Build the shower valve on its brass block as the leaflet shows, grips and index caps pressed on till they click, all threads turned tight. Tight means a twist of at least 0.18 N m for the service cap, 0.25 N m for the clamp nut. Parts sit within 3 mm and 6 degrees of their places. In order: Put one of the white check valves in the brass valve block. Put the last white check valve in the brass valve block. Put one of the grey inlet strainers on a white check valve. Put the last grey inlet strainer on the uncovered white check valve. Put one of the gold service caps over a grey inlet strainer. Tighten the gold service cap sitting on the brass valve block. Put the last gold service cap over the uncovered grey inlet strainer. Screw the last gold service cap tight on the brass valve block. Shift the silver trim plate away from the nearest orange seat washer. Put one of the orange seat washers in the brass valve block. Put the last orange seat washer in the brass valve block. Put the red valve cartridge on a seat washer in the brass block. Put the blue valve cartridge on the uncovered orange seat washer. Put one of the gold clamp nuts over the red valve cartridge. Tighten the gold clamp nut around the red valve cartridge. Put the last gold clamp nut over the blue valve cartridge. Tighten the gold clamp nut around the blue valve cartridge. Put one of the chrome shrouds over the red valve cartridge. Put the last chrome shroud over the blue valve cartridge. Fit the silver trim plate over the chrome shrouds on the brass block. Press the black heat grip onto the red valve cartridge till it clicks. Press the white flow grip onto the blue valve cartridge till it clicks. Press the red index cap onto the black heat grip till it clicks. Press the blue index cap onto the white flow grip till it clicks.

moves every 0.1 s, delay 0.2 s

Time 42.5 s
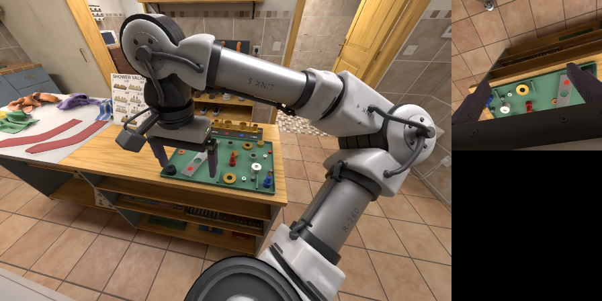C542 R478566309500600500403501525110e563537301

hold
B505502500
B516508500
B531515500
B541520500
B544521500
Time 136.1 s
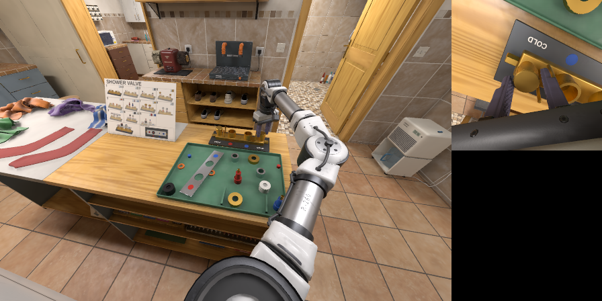C542 R546614407500600500410500457040e558565319

R500500500500478500500
R500500500500458499500
R500500500500447499500
R500500500500445499500
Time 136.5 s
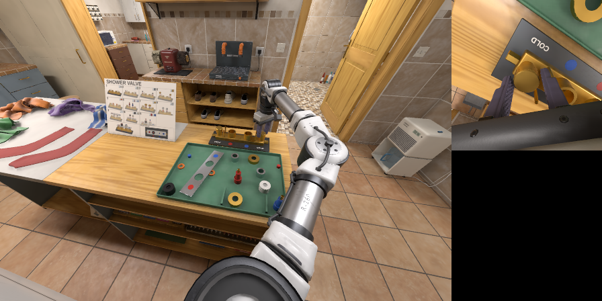C542 R546614407500600500421500439040e558565318

R500500500499446499500
R500500500499446499500
R499500501499445500500
R500500500500445500500
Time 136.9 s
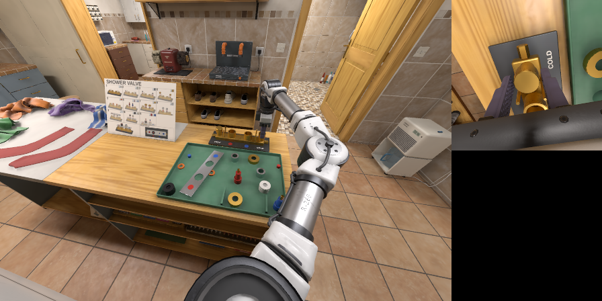C542 R546614407500600500489500401040e558565318

R500500500500446500500e501505501
R501500500500446499500
R500500500500446499500
R500500500499445499500
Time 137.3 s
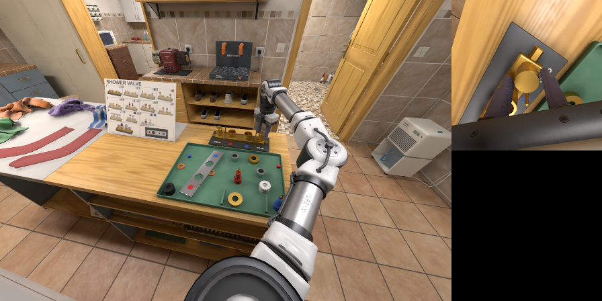C542 R546614407500600500563500422040e558567319

R500500500499445499500
R500500500500449499500
R500500500500468500500
R500500500500488500500
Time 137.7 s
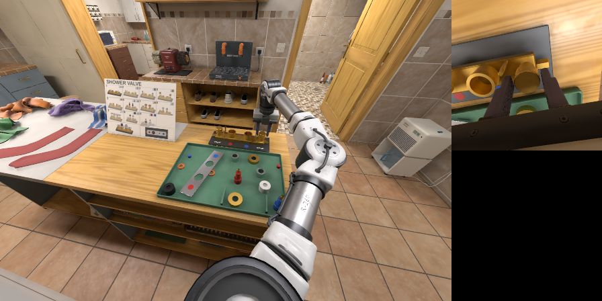C542 R546614407500600500600500491040e558567319

hold
hold
R500500500500500500460
hold
R500500500
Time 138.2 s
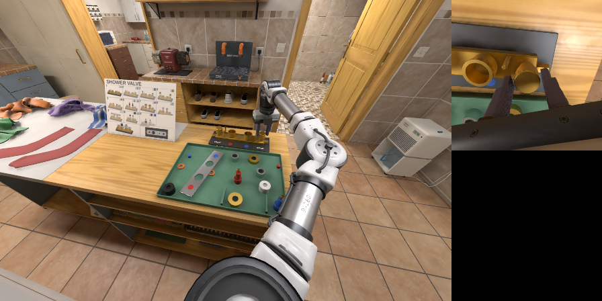C542 R546614407500600500599500510040e558567319

hold
R500500500500504500500
R500500500500521500500
R500500500500540501500
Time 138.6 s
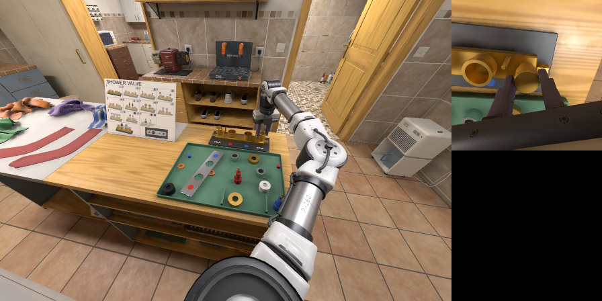C542 R546614407500600500599500510034e558567319

R500500500500550501500
R500500500501552501500
R500500500501552501500
R500500500501552501500
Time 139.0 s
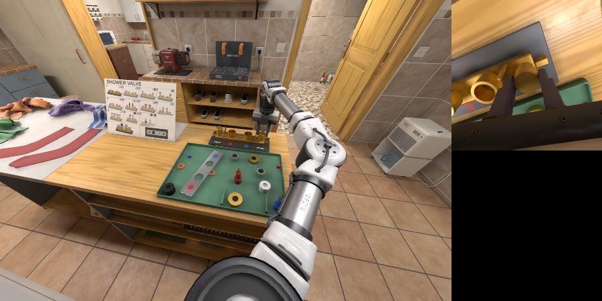C542 R546614407501600499589499454034e558567319

R500500500501551501500
R500500500502551501500
R500500500502552501500
R500500500501549501500
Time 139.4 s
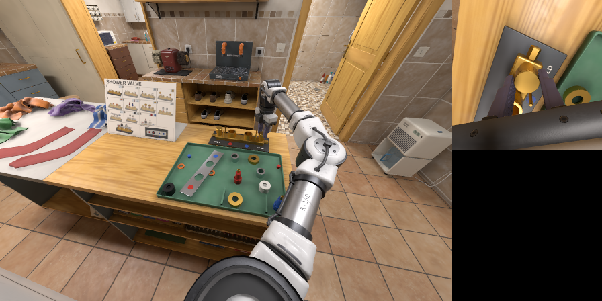C542 R546614407500600499533499406034e558566319

R500500500501531501500
R500500500501513500500
hold
hold
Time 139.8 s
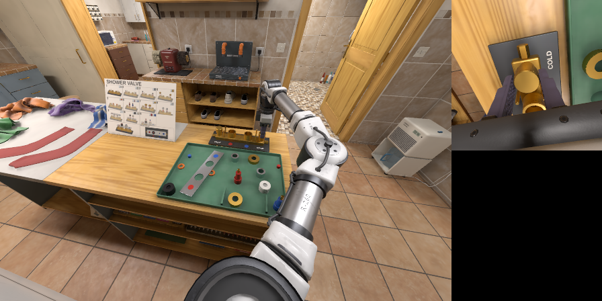C542 R546614407500600500480500402035e558566319

R501500500500501500510
R501500500500501500509
hold
hold
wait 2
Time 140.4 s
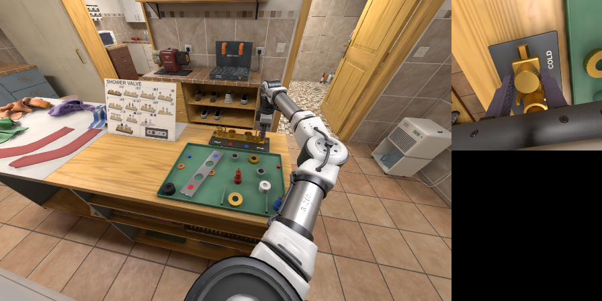C542 R546614407500600500479500402044e558566318

hold
hold
R498489499500492500500
R495479497500484500500e499495500
R483478489500480500500e505494494
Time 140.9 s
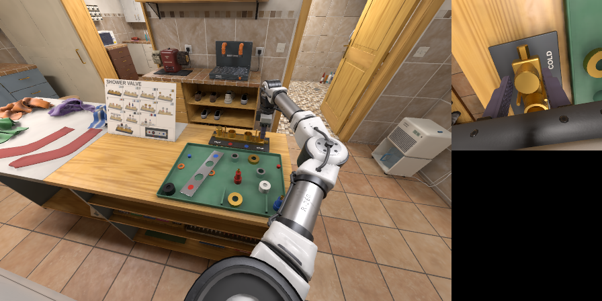C542 R546614407500600500479500402044e558566318

R470486480500480500500
R459494472500480500500
R451502467499480500500
R447508465499480500500
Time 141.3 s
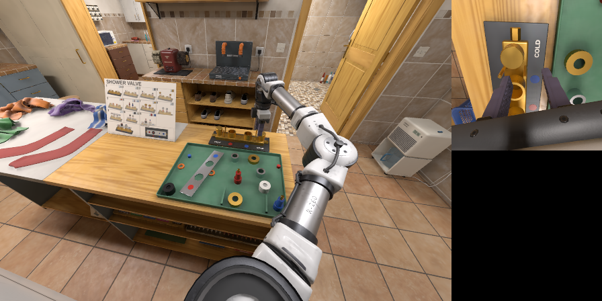C542 R537606401500600500508500400044e560563316

R446512464499481500500
R447513464499481501500
R447514464499480501500
R446514465500480500500
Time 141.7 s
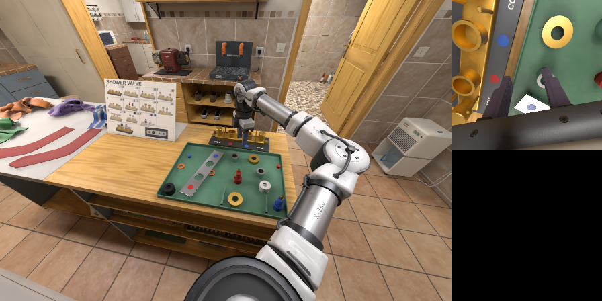C542 R515609387501600500536500407044e565564313

R447514465500480500500
R450514466499480501500
R454514469499480501500e487512513
R462513474499480500500e486511513
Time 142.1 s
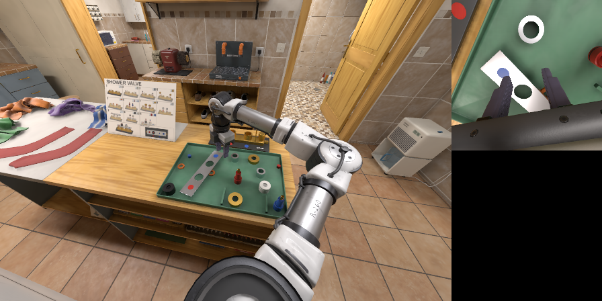C542 R493615372501600501561500421044e563566315

R470512480499481500500
R480510487500481500500
R488509492500482500500
R494506496500488501500
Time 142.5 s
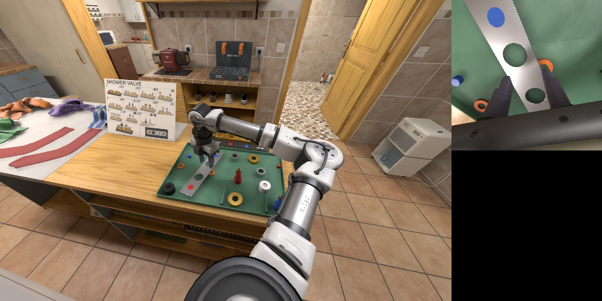C542 R478620362500600500581500442044e558569319

hold
hold
hold
R500500500500500500529
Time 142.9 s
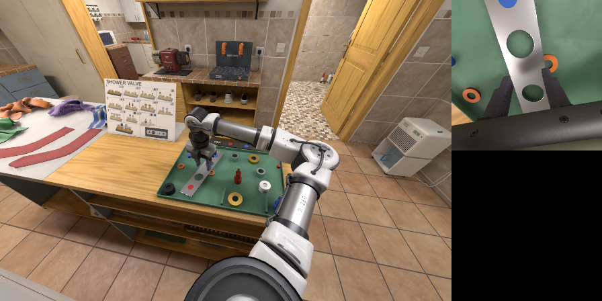C542 R476622361500600500589501454044e557571321

hold
hold
hold
hold
hold
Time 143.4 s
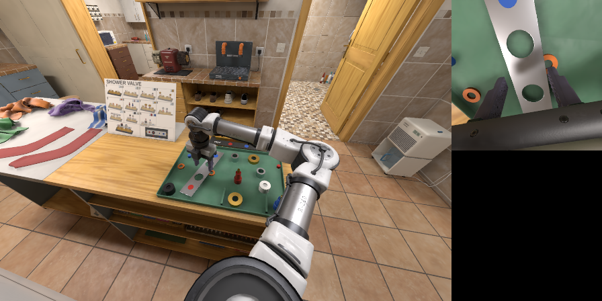C542 R476622361500600500589501454066e557571320

R500501499
R497505491
R494509484
R495512487
R498513495
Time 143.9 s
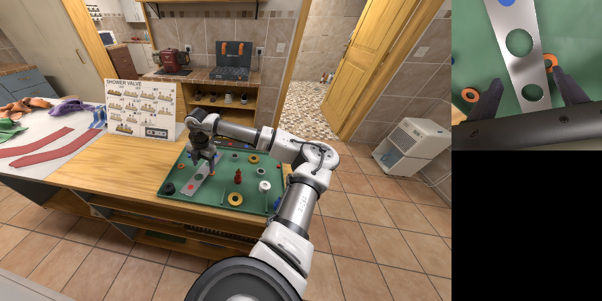C542 R476623359500600500589501454073e557571320

R499511500
R500508501
hold
hold
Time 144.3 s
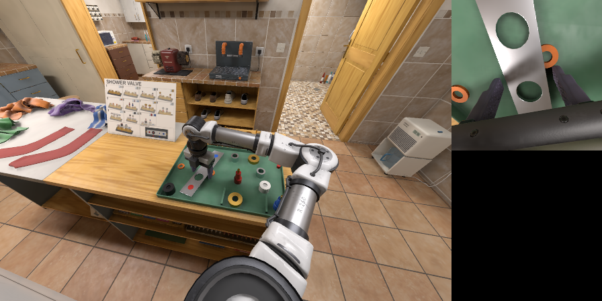C542 R474628356500600500589500454073e557573320

hold
R500500500500499500460
R500500500500499500460
R500500500500500500460
R500500500500500500460
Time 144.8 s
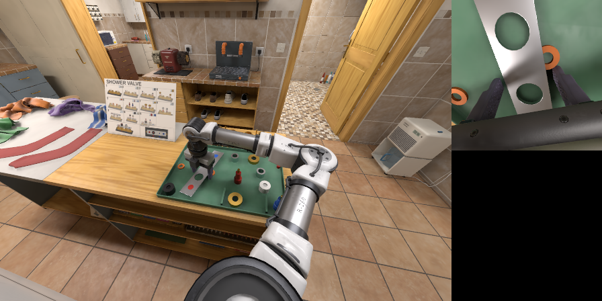C542 R474628356500600500589500454073e557574320

R500500500500500500460
R500500500500500500490
R500500500500500500490
R500500500500500500490
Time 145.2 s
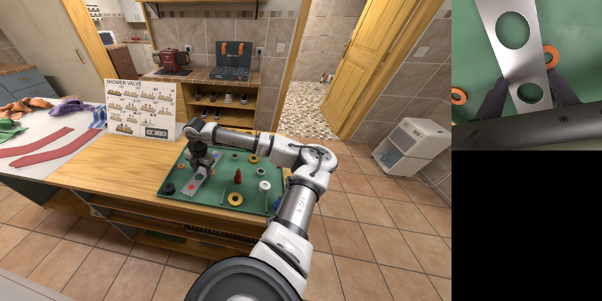C542 R474628356500600500589500455058e557574320

R499496500500498500500
R496488500500494500500
R490486502500491500500
R481492503500488500500
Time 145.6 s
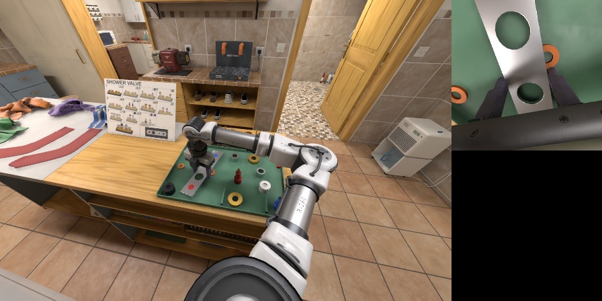C542 R474627356500600500590500457058e557574320

R480500503500487499500
R486506502500489499500
R494508501501493500500
R499508501
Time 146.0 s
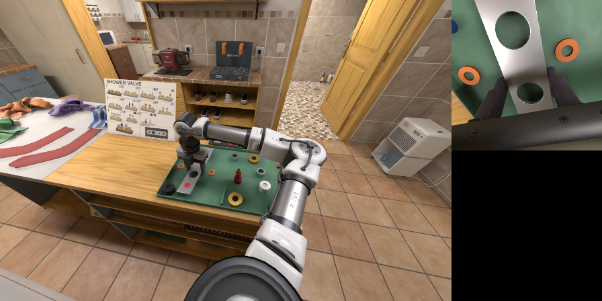C542 R467625357500600500596500473058e552572324

R500505500500499500500
R500503500
R500501500
R500501500
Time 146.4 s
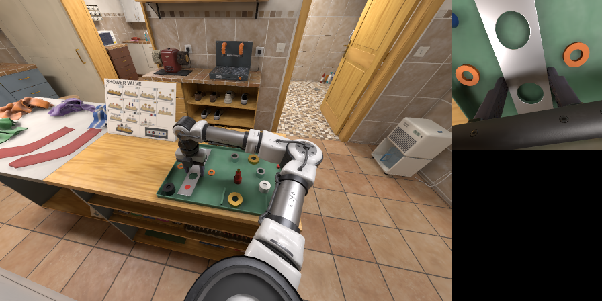C542 R466628357500600500597500477058e551573325

hold
R500501500500500500500
hold
R500501500500500500510
R500501500500500500508
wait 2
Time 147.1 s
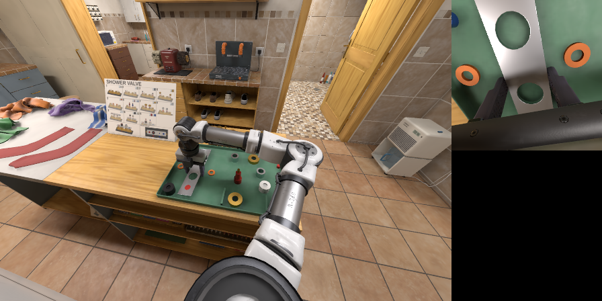C542 R466628357499600500597501477059e551574325

hold
hold
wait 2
R501491500
R505482500
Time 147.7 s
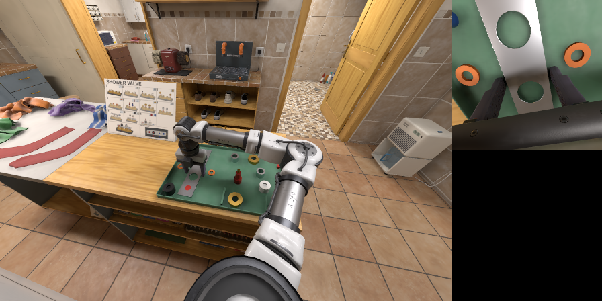C542 R466629357500600500597500477066e551574325

R517480501
R529486501e520496486
R534494501e524502483
R532500501e521504484
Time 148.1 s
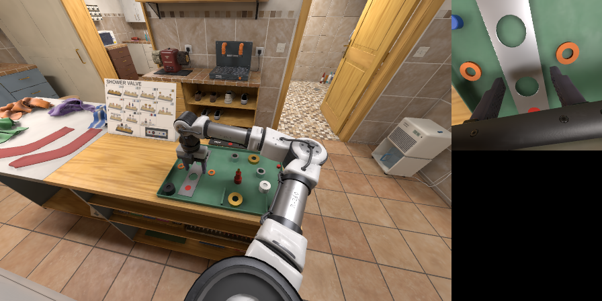C542 R469623358500600500597500477066e553571323

R524502502
R516502501
R508501500
hold
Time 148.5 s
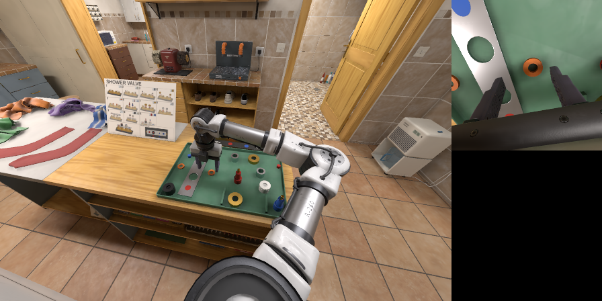C542 R482622358499600500597501477066e562572316

hold
hold
R499508500500500499478
R499515500
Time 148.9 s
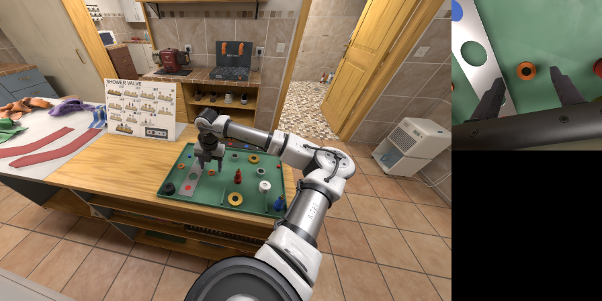C542 R484622358499600500597501477066e564572315

R500515500
R500511500
hold
R500502500
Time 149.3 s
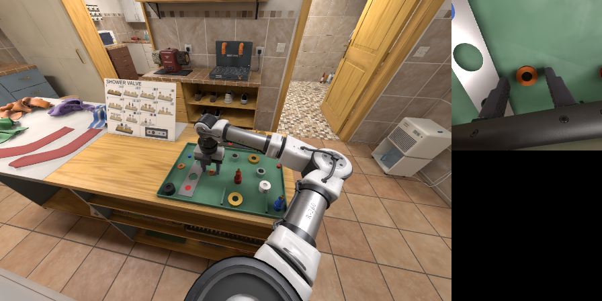C542 R484627358500600500597500477045e563574316

hold
hold
hold
hold
R500500500500500500483
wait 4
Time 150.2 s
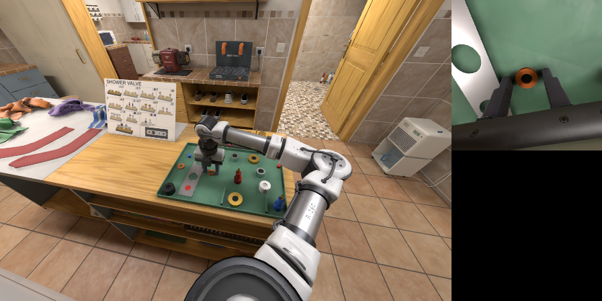C542 R484628358500600500597500477044e563575316

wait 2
R500499500500500500496
R501495503
R504487509
R508481519
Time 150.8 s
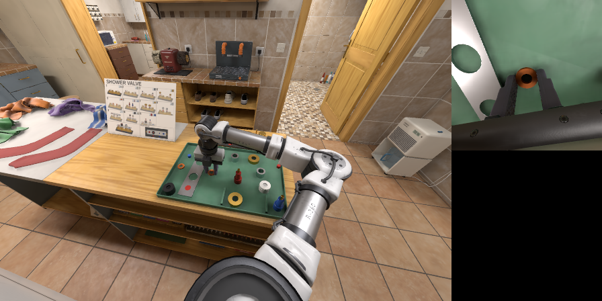C542 R484628358500600500597500477030e563575316

R513479531
R517479543
R522478553
R524477559
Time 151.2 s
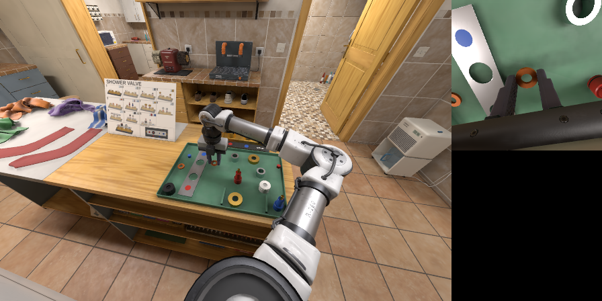C542 R488620368500600500597500477030e562571316

R525477560
R524479560
R524483559
R522490553
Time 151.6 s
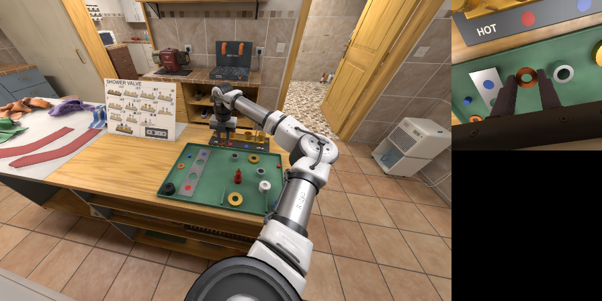C542 R498610392500600499597500477030e555566321

R519499545502500499500
R513508532
R507514518
R503514507
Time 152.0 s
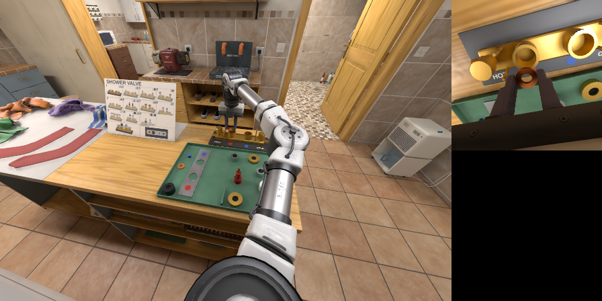C542 R507608413499600499597501477030e540564329

R501509502
hold
hold
hold
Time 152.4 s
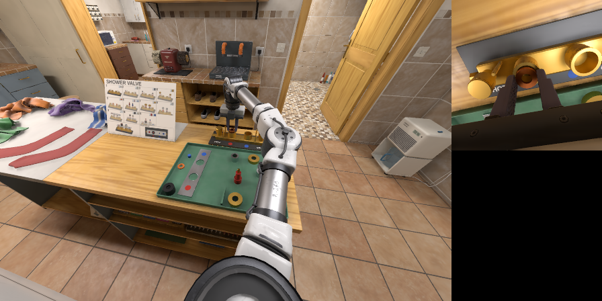C542 R508612416500600500597500478030e537566331

R500502500
R500503499
R500504499
R500504500
R500503500
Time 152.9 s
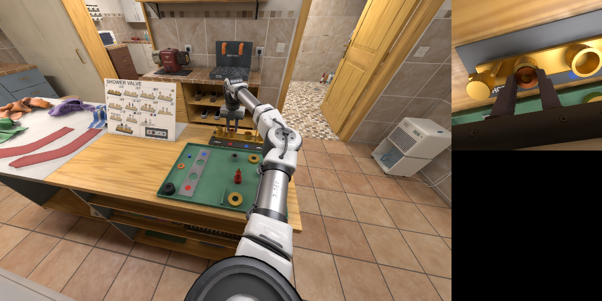C542 R508613416500600500597500477030e537566331

hold
hold
R500500500500500500514
hold
hold
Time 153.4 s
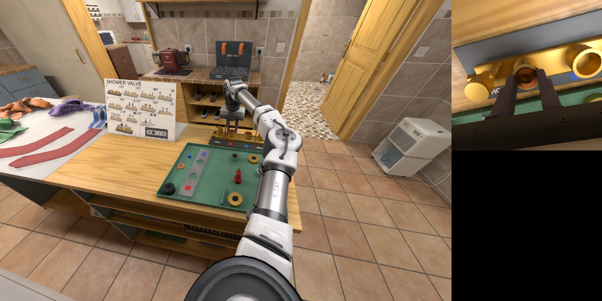C542 R508614416500600500597500477030e537567331

hold
hold
hold
hold
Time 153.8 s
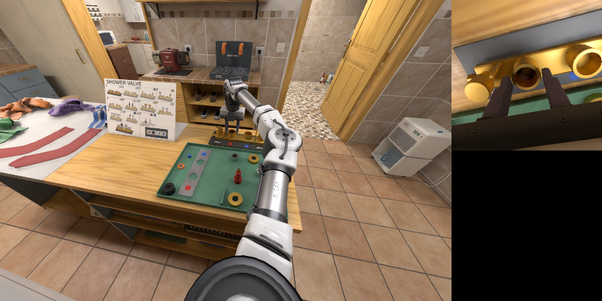C542 R508614416500600500597500477044e537567331

hold
R499490500500495500500
R498479499500490500500
R492469493500486500500
